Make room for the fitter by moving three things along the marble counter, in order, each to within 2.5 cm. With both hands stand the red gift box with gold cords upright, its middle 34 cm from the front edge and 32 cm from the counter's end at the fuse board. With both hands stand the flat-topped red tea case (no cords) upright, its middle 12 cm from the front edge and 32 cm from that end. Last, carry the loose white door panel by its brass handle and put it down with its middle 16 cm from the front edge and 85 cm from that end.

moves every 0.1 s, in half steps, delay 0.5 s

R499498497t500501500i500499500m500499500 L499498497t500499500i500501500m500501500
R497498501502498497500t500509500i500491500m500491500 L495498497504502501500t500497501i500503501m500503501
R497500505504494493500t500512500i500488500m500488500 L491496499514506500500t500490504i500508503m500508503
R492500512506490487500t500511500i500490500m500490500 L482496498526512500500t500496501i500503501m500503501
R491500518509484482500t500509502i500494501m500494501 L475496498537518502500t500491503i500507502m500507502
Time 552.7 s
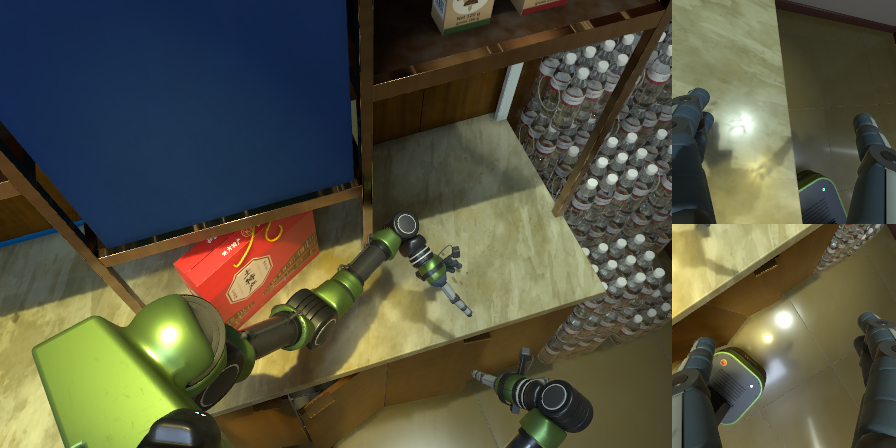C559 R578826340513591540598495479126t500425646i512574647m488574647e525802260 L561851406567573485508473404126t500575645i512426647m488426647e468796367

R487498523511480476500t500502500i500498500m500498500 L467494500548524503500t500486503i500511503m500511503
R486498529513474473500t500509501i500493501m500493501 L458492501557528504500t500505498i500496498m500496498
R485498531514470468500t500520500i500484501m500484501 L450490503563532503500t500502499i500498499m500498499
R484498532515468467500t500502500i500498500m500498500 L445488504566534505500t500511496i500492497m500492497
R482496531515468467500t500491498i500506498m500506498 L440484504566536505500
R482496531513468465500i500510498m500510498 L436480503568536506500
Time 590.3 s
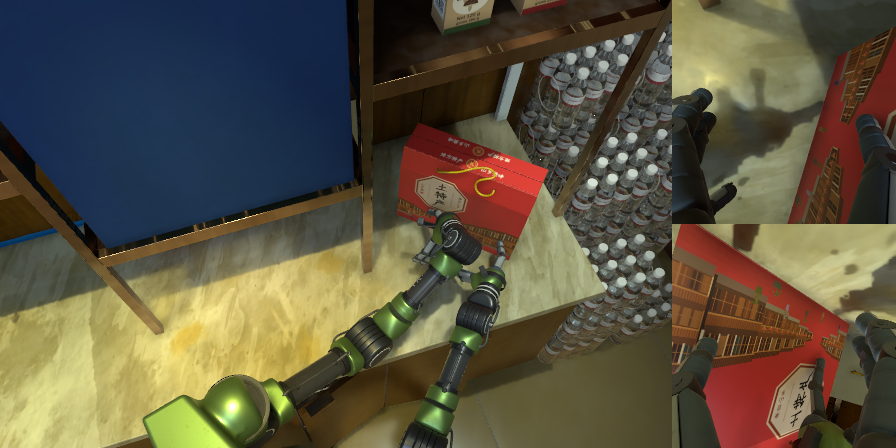C559 R579871439492546588410535474126t500428645i512572646m488572646e528856307 L544867454463588529527481594126t500577644i512428647m488428647e500863375

R476504501499498504500 L495500490497498501500
R452510507500496512500 L493502481496494502500
R431516510499496516500 L491504473493492503500
R423518512498494518500 L489506469492490505500
R422518509499494516500 L489506469492492505500
R433514507500494514500 L491504473495492504500
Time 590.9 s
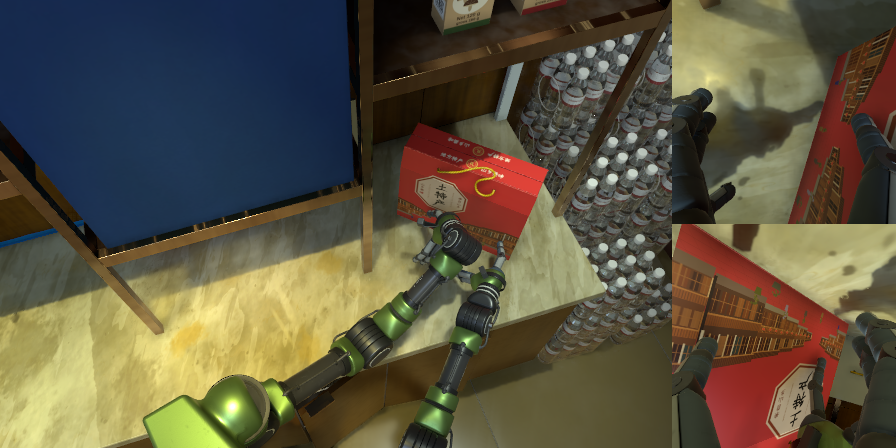C559 R578871439492546588410534474126t500428645i512572646m488572646e527856308 L544868454463588529527481594126t500573645i512428647m488428647e500864375

R457508503
hold
R492498497499500502500
hold
hold
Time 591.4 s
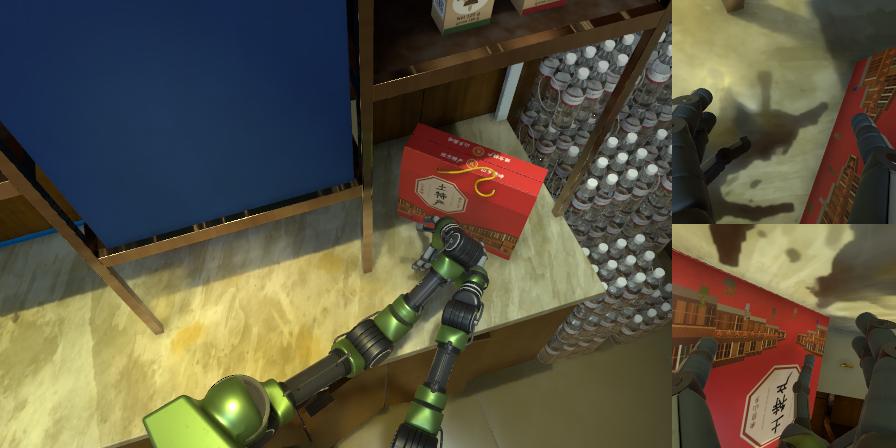C559 R565875442484546587408524470126t500428645i512572646m488572646e523860308 L542869449460589523523486596126t500573645i512428647m488428647e500864374

hold
hold
hold
R499498497 L499496494
hold
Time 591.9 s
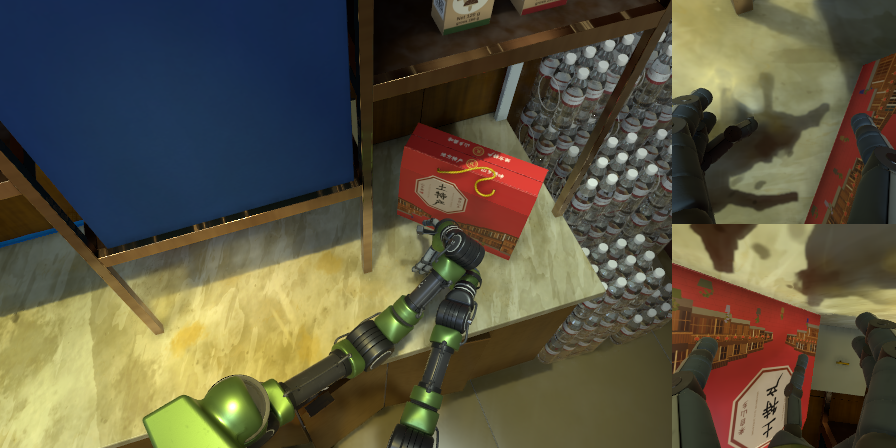C559 R561876442482546587407521469126t500428645i512572646m488572646e521862308 L542869447459589521521487597126t500573645i512428647m488428647e501864373

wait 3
R499494497 L498494499
R499488497e503482502 L498488499e502486501
R499478494e503474502 L499478497e502476501
R499468494e502464501 L499468497e500466500
R499458494e502452501 L498458496e500456500
R499448494e503444502 L498448496e502448501
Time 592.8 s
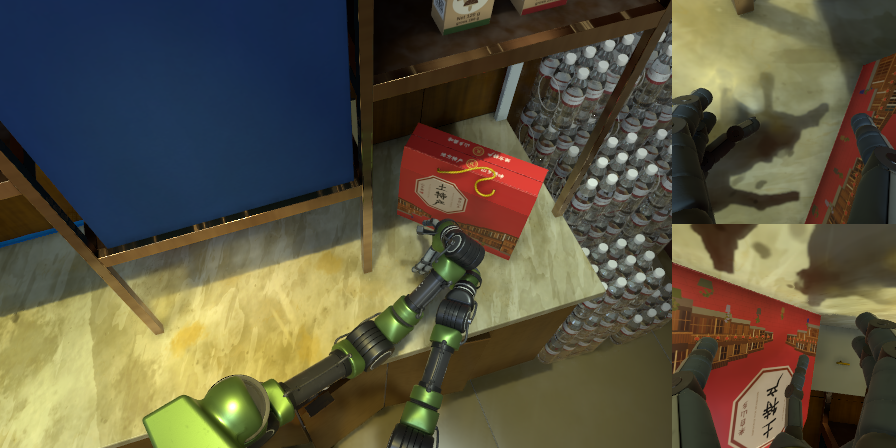C559 R562876442482546587407521469126t500428645i512572646m488572646e521861309 L542869447459589521521487597126t500573645i512428647m488428647e501864373

R498438496e503438502 L499440497e502440501
R498432496e503436502 L499434497e503436502
R498434496e503436502 L499434497e503436502
R498438496e503438502 L498438496e502440501
R499442494e503440502 L498442496e502442501
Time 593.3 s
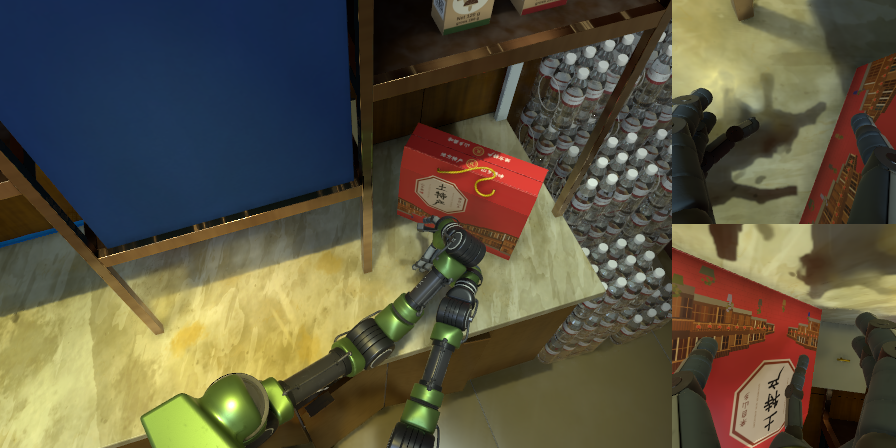C559 R562870442482546587407521469126t500428645i512572646m488572646e521855309 L542864447459589521521487597126t500573645i512428647m488428647e501858373

R499442494e503440502 L499444497e502442501
R499446494e502440501 L499446497e502442501
R499444494e503438502 L499444497e502442501
R498446496e503438502 L498444496e500442500
R498442496e503436502 L498442496e502442501
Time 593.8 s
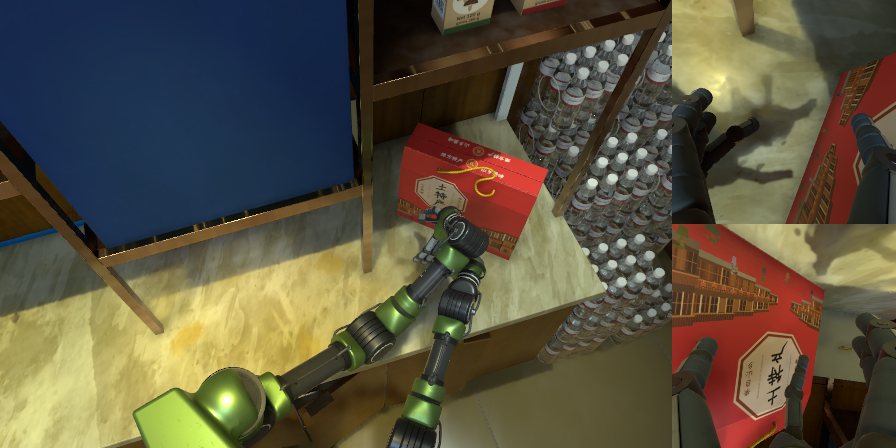C559 R562859442482546587407521469126t500428645i512572646m488572646e521846309 L542852447459589521521487597126t500573645i512428647m488428647e501848374

R498442496e503436502 L498444496e502442501
R499442494e503436502 L499444497e502442501
R499442494e503436502 L499442497e502440501
R499444494e503436502 L499444497e502440501
R499440494e503436502 L499440497e502440501
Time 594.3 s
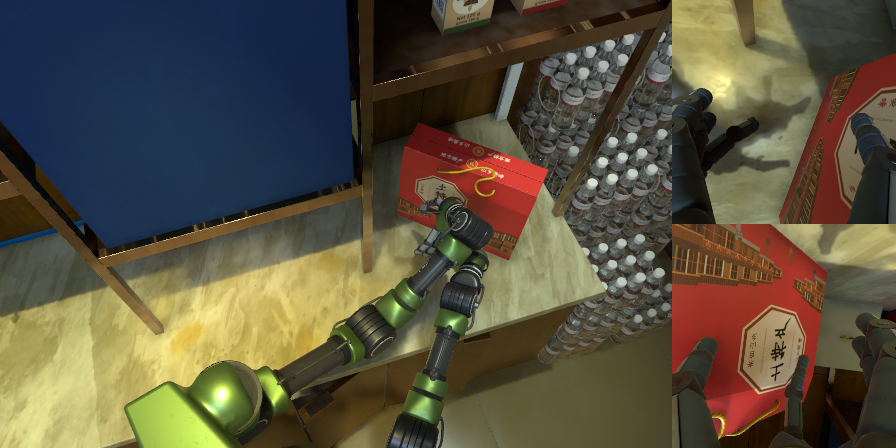C559 R562847442482546587407521469126t500428645i512572646m488572646e521833309 L542840447459589521521487597126t500573645i512428647m488428647e501835374

R498442496e503436502 L498442496e502440501
R498444496e503436502 L498444496e502442501
R498442496e503436502 L498442496e502442501
R499444494e503438502 L498444496e502442501
R499442494e503438502 L499442497e502440501
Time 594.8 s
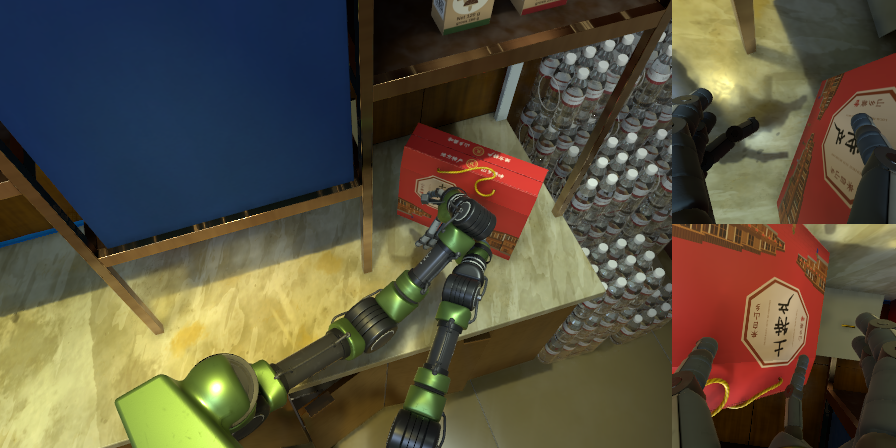C559 R562837442482546587407521469126t500428645i512572646m488572646e521824309 L542830447459589521521487597126t500573645i512428647m488428647e501826374

R499446494e503438502 L499446497e502442501
R499446494e503438502 L499446497e502442501
R499446494e503438502 L498446496e500444500
R499442494e503438502 L498444496e502442501
R499444494e503438502 L498446496e502444501
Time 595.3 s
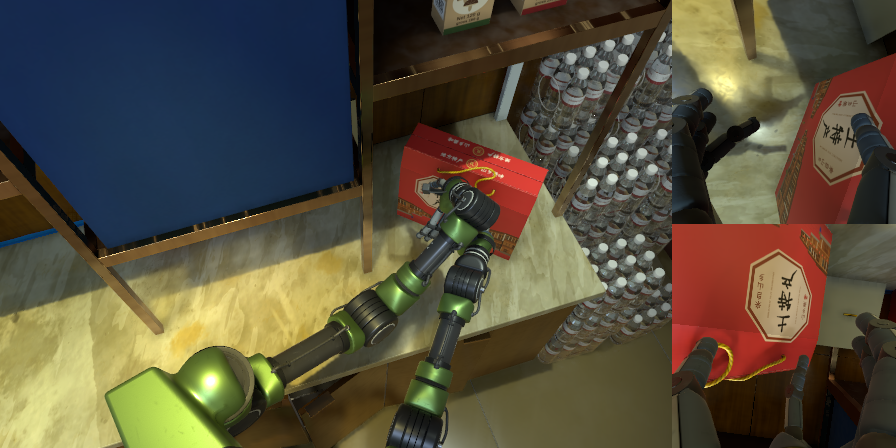C559 R562824443482546587407521469126t500428645i512572646m488572646e521811309 L542818447459589521521487597126t500573645i512428647m488428647e501813374

R499446494e503438502 L498446496e502444501
R499446494e503438502 L499446494e502442501
R498442496e503436502 L501444496e502440501
R498444496e503438502 L501446496e502442501
R496450495e503442502 L499450497e502446501
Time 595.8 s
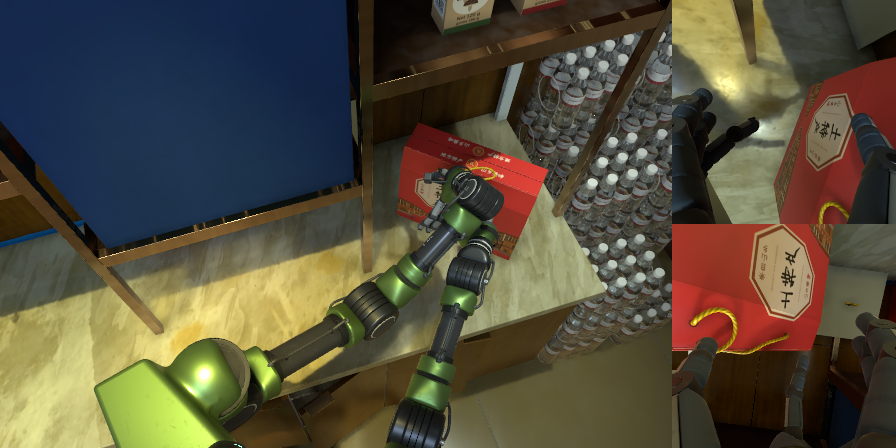C559 R562814442482546587407521469126t500428645i512572646m488572646e521800309 L542807447459589521521487597126t500573645i512428647m488428647e501802374

R497458493e502444501 L498456496e500450500
R499466494e503450499 L498466496e498458499
R499476494e503462502 L498476496e500470500
Re503476502
hold
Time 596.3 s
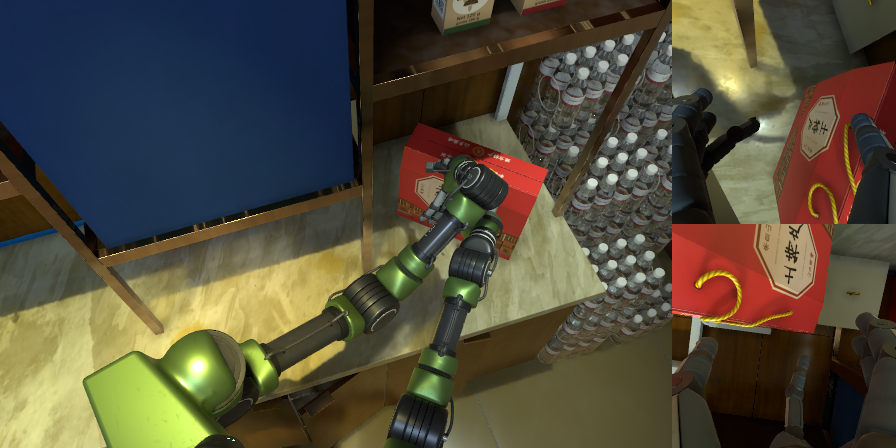C559 R562804443482546587407521469126t500428645i512572646m488572646e521791309 L542798447459589521521487597126t500573645i512428647m488428647e501794374

R499496494
hold
L498496496
hold
Rt500503500i500497500m500497500 Lt500502500i500498500m500498500
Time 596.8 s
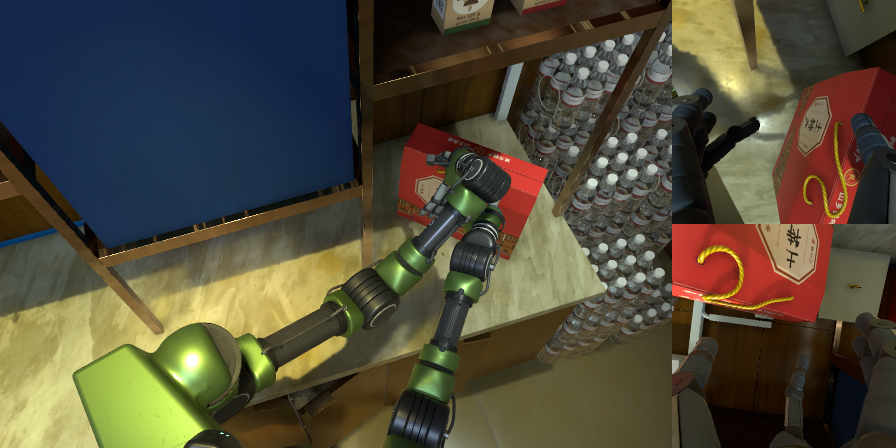C559 R562798443482546587407521469126t500428645i512572646m488572646e521784309 L542792447459589521521487597126t500573645i512428647m488428647e501787373

R501504491502500501500t500512500i500489500m500489500 L492502487
R506514487503500502500t500510501i500493501m500493501 L483508479504498498500i500498500m500498500
R513528480505502503500t500513503i500491502m500491502 L469518460505494496500
R518536473504504505500t500503500i500496500m500496500 L455528444509492494500
R519548467506504506500i500497499m500497499 L441540423512490493500
R522556462505504508500 L425550406514490493500
R525560459505506508500t500509501i500494501m500494501 L413560393516490494500
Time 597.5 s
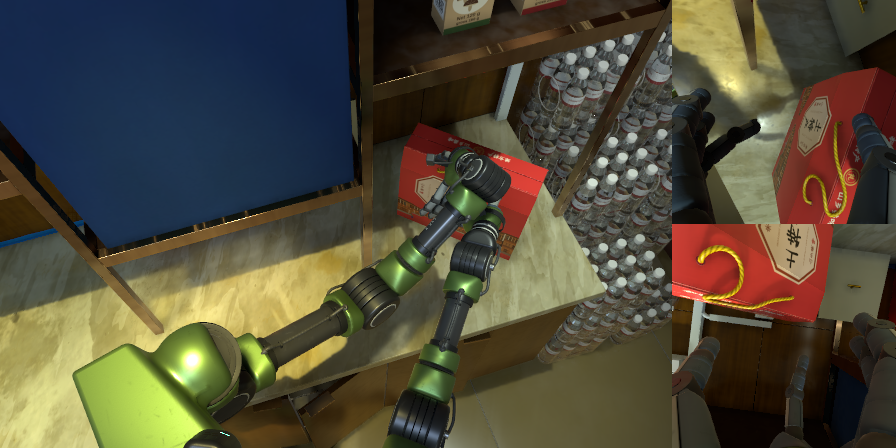C559 R562799442482546587407521469113t500435646i512565647m488565647e521785308 L542792447459589521521487597126t500575645i512426646m488426646e500789373

R524560456503506509500t500500499i500499500m500499500 L403566389517490497500
R519556457502506508500 L396572392517492499500
R516552458500506507500t500495499i500502499m500502499 L390574397517492504500
R510548459496508507500 L382580413515494510500
R507544459494508506500 L376584433515494514500
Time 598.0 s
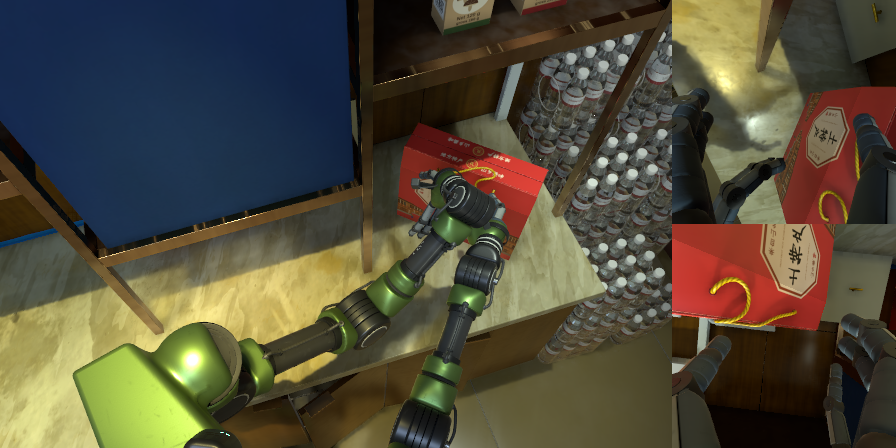C559 R565807438482543589406519472102t500440646i512559647m488559647e522792305 L533798436462589525516479597126t500575645i512426646m488426646e495804366

R500540460491508506500 L373588464514494519500
R497536460491508506500 L372590498514494523500
R493532460490508505500 L375588533511494527500
R491528463491508503500 L382586559509494527500
R488524463491508503500 L391584579507496526500
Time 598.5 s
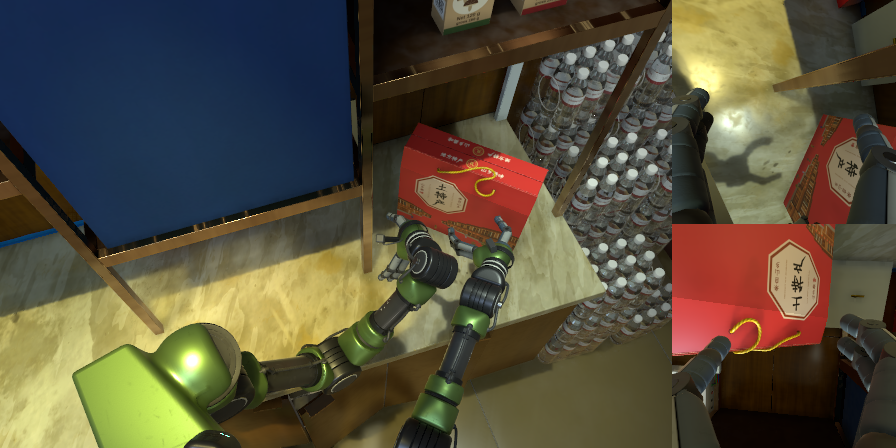C559 R570819430484541590404513477101t500440645i512558647m488558647e522804297 L510815414460585534510467594126t500575645i512426646m488426646e472833345

R487522465491508503500 L396582590505496525500
R487518465492508502500 L399578599505498525500
R487518465492508502500 L403574604505500522500
R486518467492506502500 L404570610503500521500
R486518467492506502500 L407568613501502520500
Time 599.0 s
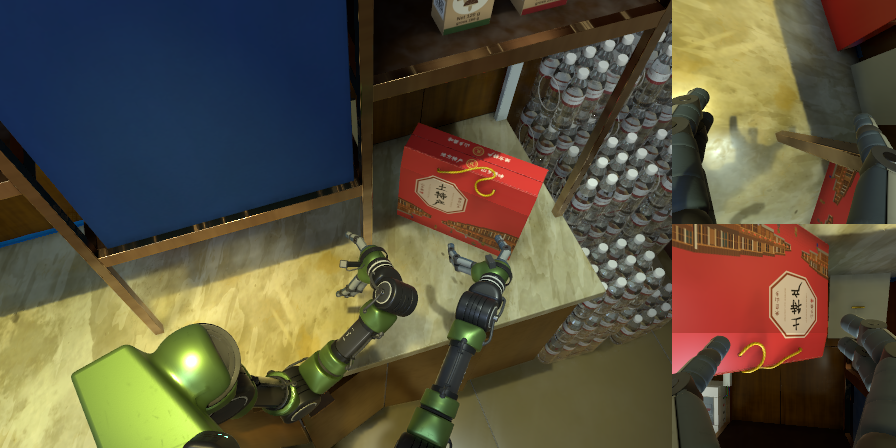C559 R569826423487546588402508481102t500440645i512559647m488559647e520810293 L487831417447575539512461591126t500575645i512426647m488426647e454842338

R484518466492506502500 L409566617500502522500
R484518466492506502500 L411564621499502521500
R484518466492506502500 L415560623496500521500
R484518466493504503500 L418556626494500520500
R484518466493504503500 L427550622492498519500
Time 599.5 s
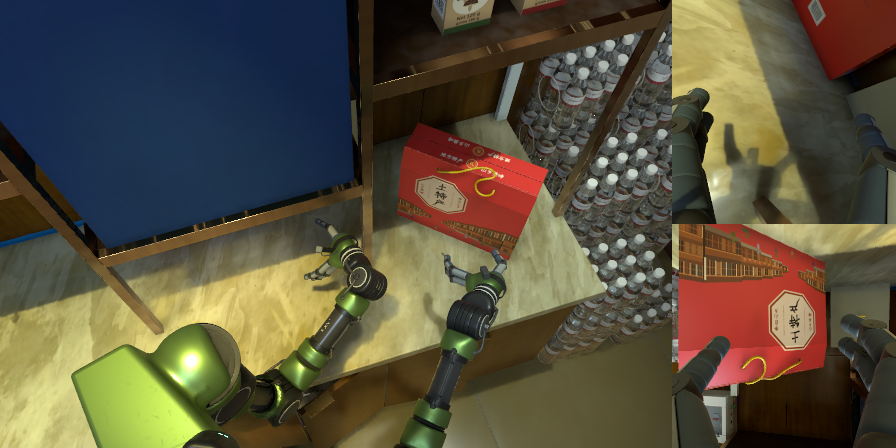C559 R567831416491552585401506487102t500440645i512559647m488559647e516817288 L464848439434563540517462591126t500575645i512426647m488426647e444844338

R484516466494504501500 L433544616491498518500
R486514470494504501500 L446536601490498515500
R489512473494504501500 L454526585490498512500
R492508480 L466516566492498509500
R492506483497502501500 L475510548493498507500
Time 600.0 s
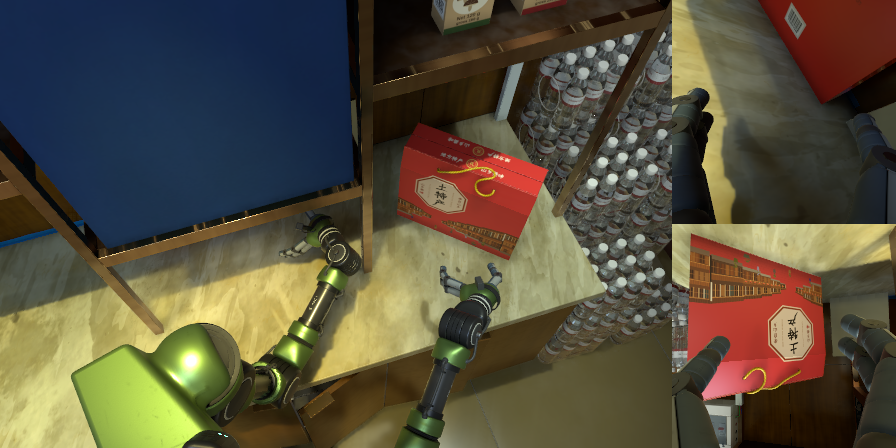C559 R564835410494556583401504490102t500440645i512559647m488559647e514821285 L448860462425555538522467592126t500575645i512426647m488426647e444841348

R496502488 L485504531
hold
hold
hold
hold
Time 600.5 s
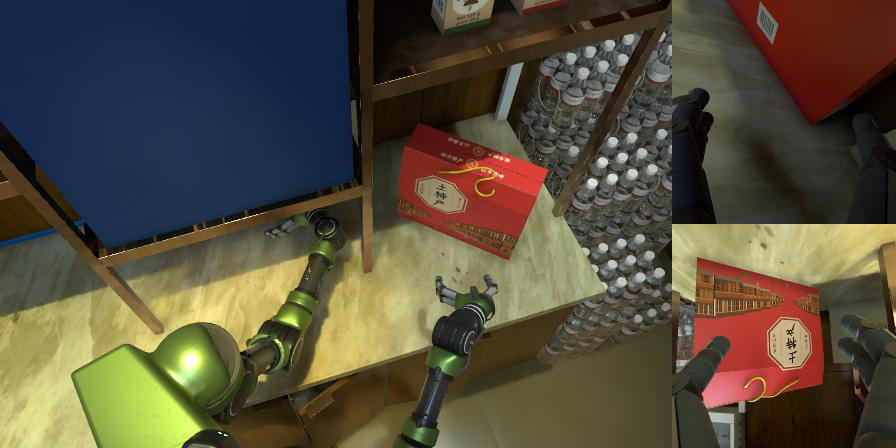C559 R562838405496559580400502493102t500440645i512559647m488559647e511825281 L436868482419549532523476594126t500575645i512426647m488426647e447833366

hold
hold
hold
R499500497
hold
hold
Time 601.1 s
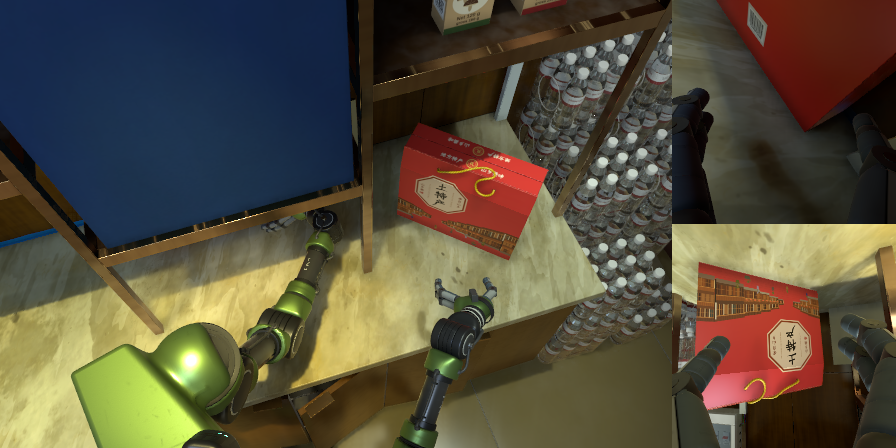C559 R561839403496560580400502493102t500440645i512559647m488559647e511826280 L435869486418548531523478595126t500575645i512426647m488426647e448830371

hold
L488500514496498502500
L479504532492498505500
L467506550488496507500
L461508556486498507500
L460504550486498507500
L463500535488500504500
L467498514493500503500
L469498492499502502500
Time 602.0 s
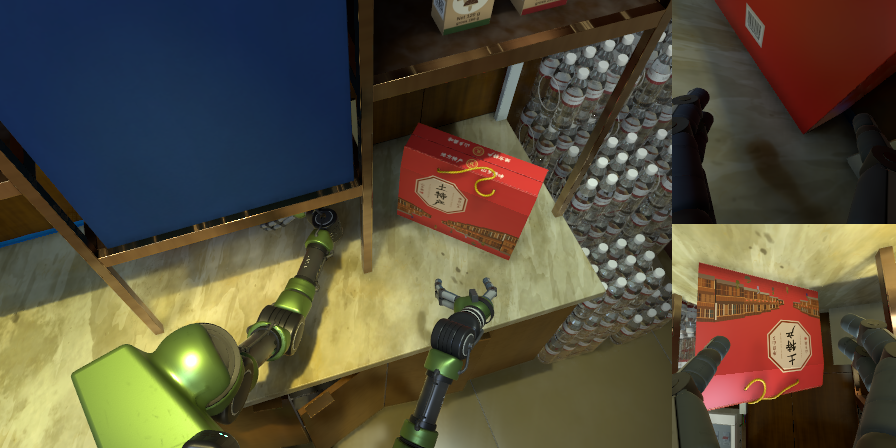C559 R561839403496560580400502493102t500440645i512559647m488559647e511826280 L433869488417547530523480595126t500575645i512426647m488426647e448828374

L476498467503504502500
L478500450505506503500
L478500435507508504500t500499501
L474500430508508505500t500496502
R498496496 L473500428508508505500t500495503
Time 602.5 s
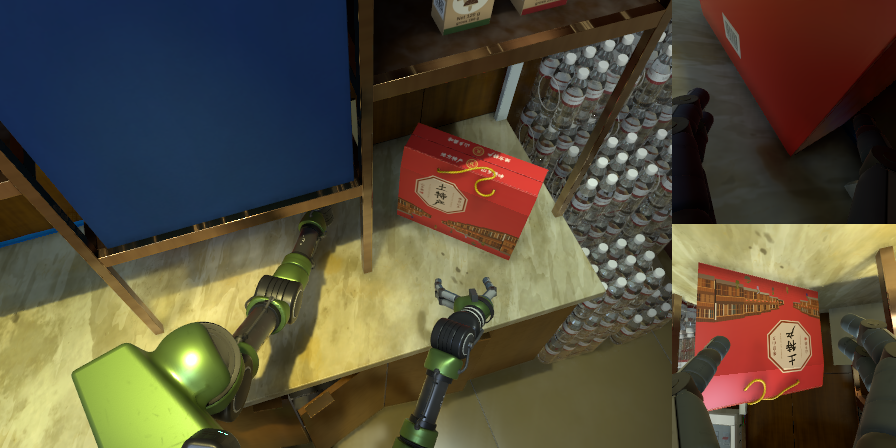C559 R561839404496560580400502493102t500440645i512559647m488559647e511826280 L426871497415546525522490597126t500575645i512426647m488426647e448817387

L474502430508508505500t500495503
L473502432508508505500t500495502
L472502434508508505500t500495502
L471502435508508505500
R499498497 L468502436509508504500
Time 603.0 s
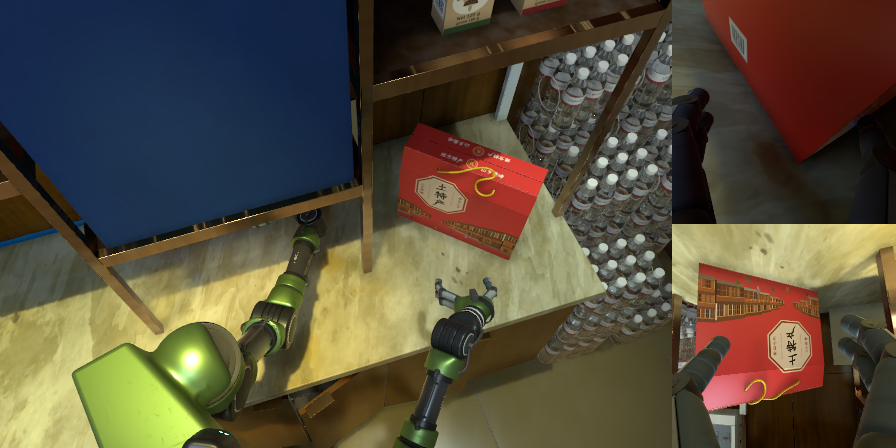C559 R561839403496560580400502493102t500440645i512559647m488559647e511826280 L422871489415543530527487595126t500579644i512426647m488426647e443830373

L465504437509508504500
L464504438509508504500t500496501
L463502440509508504500
L465502441509508504500
L467502448508508503500
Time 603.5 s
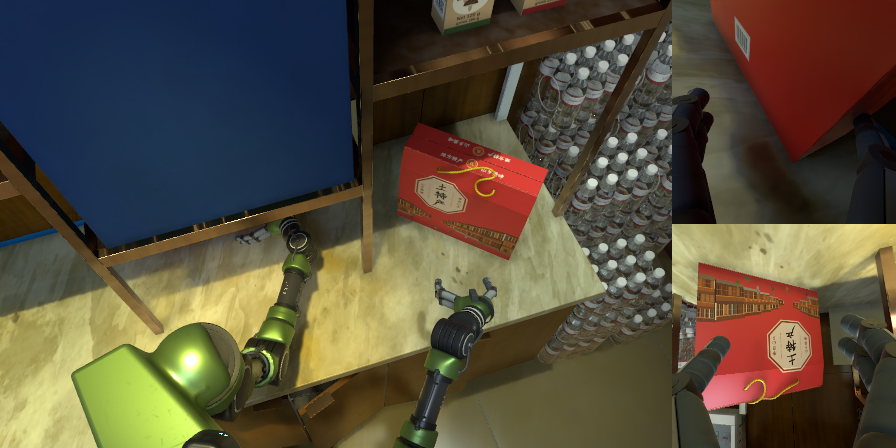C559 R561839403496560580400502493102t500440645i512559647m488559647e511826280 L416872475416538539534482592126t500575646i512426647m488426647e437841352

L472502458506506502500
L481500474t500498501
L488500485
L495498492502500501500
L498498496t500498501
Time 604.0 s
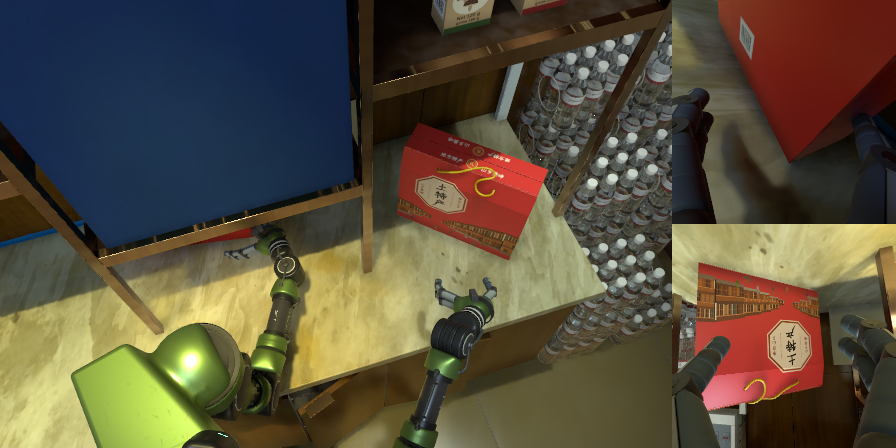C559 R561839403496560580400502493102t500440645i512559647m488559647e511826280 L410873464418534546540478589126t500574646i512426647m488426647e433845339

hold
hold
Lt500499501
L502502508499498497500
L506506523498496496500
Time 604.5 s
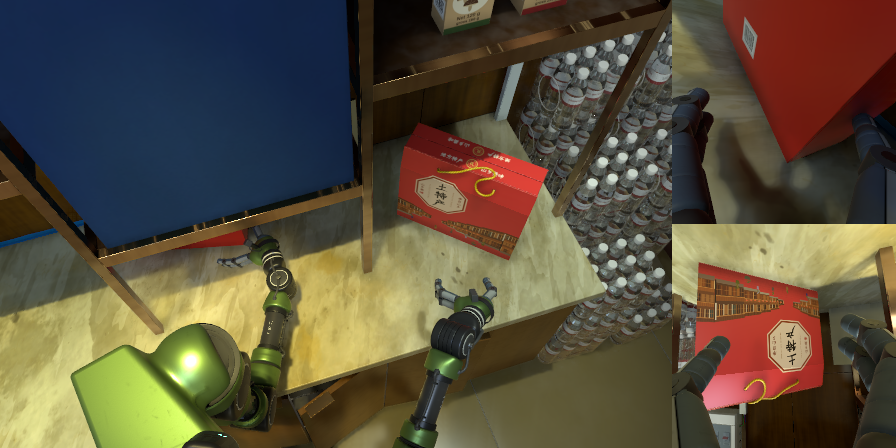C559 R561839403496560580400502493102t500440645i512559647m488559647e511826281 L406874459419532549543476587126t500574646i512426647m488426647e432846332

L515512546494488494500
L526516562489476495500
L536514569484466495500t500501499
L541508565482460498500t500502499
L541498553481458500500
L538490541482456502500
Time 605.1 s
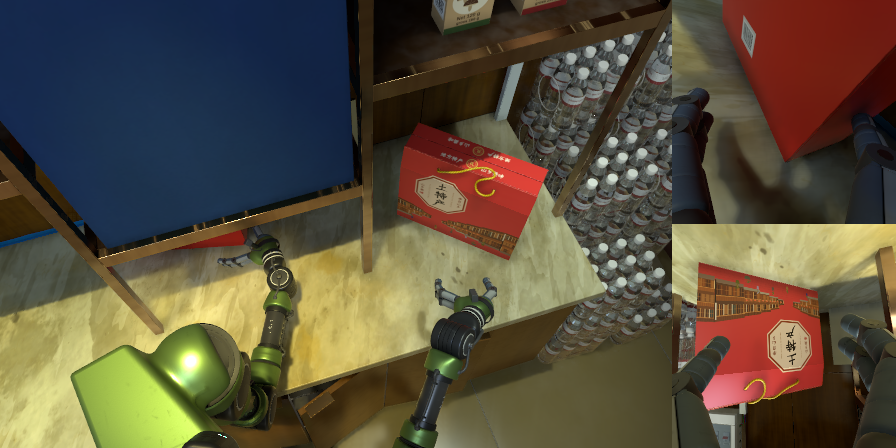C559 R561839403496560580400502493102t500440645i512559647m488559647e511826281 L407874460419532548542476587126t500574646i512426647m488426647e432845334

L530484531482458502500
L519480526482464502500
L506482520486472500500
L491484513488480500500
L477488506494488498500
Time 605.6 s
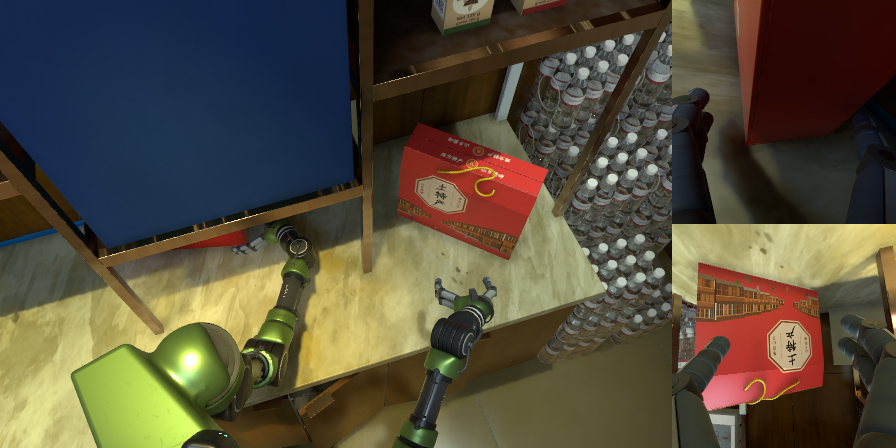C559 R561839404496560580400502493102t500440645i512559647m488559647e511826281 L414877474410538523519485597126t500575646i512426647m488426647e441835365

L463492502
L458496499
L458496499
L468496498
hold
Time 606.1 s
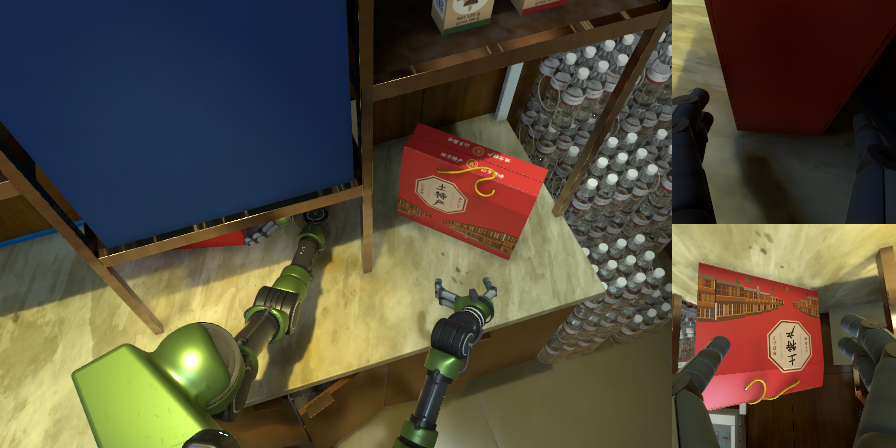C559 R561839404496560580400502493102t500440645i512559647m488559647e511826280 L416875479407537499497496600126t500575646i512426647m488426647e447819385

L489496498
hold
Lt500495500i500505500m500505500
hold
Li500505500m500505500
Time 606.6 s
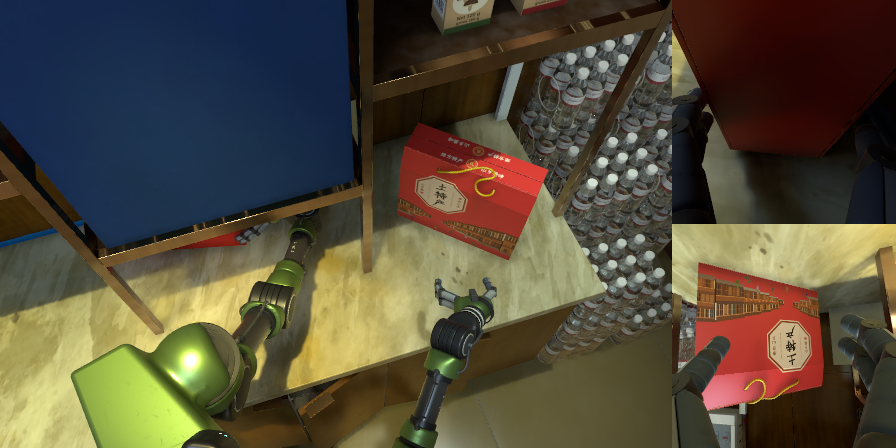C559 R561839403496560580400502493102t500440645i512559647m488559647e511826280 L409874479408538497495497600126t500575646i512426647m488426647e444820385

Lt500496500i500504500m500504500
Lt500496500i500505500m500505500
Lt500496500i500499500
Lt500501500i500501500m500501500
Lt500490502i500509502m500508502
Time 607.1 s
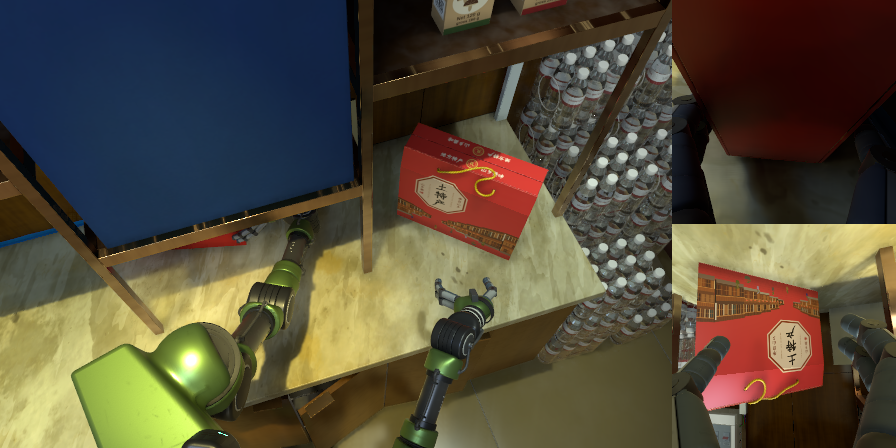C559 R561839403496560580400502493102t500440645i512559647m488559647e511826280 L408874480408538497495497600124t500571646i512430647m488430647e443821385

Lt500478504i500519504m500518504
Lt500469503i500524504m500526504
L498496496i500524503
Lt500472502i500526503m500527503
Lm500528503
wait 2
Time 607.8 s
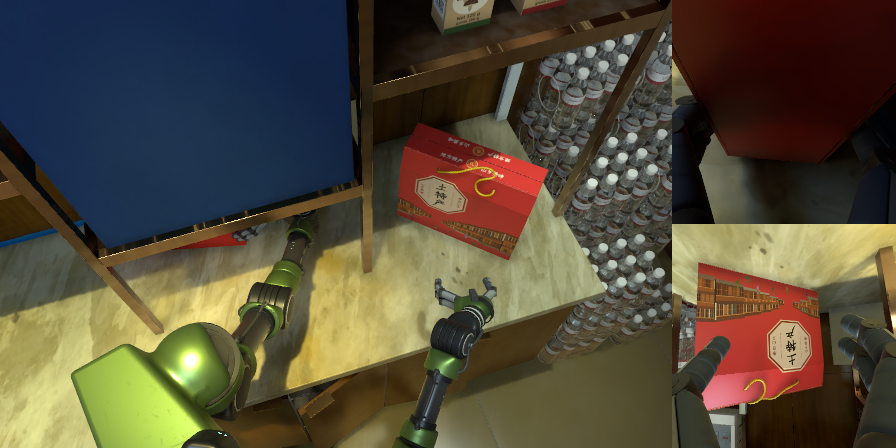C559 R561839404496560580400502493102t500440645i512559647m488559647e511826280 L408874480408538497495497600112t500564647i512435647m488434647e444820385

hold
L498496496
hold
L507498490500502500500
L517498485500504500500
L532496473500508500500
L547496464501510498500
L561496454500512500500
L573496447500514500500
R499498497 L582496441500516500500
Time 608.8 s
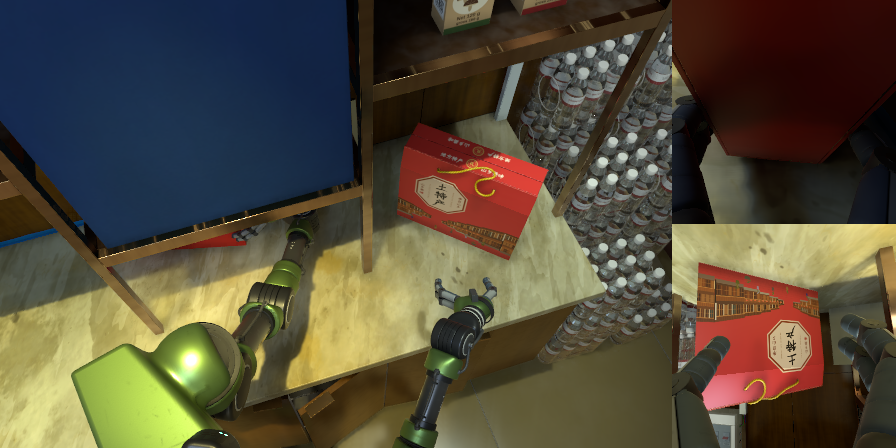C559 R561839404496560580400502493102t500440645i512559647m488559647e511826280 L408874479408538497495497600111t500562647i512434647m488434647e443821385

L588498435500518500500
L590498432500518500500
L588498431502516501500
L587498430502516501500
L587498430500516500500
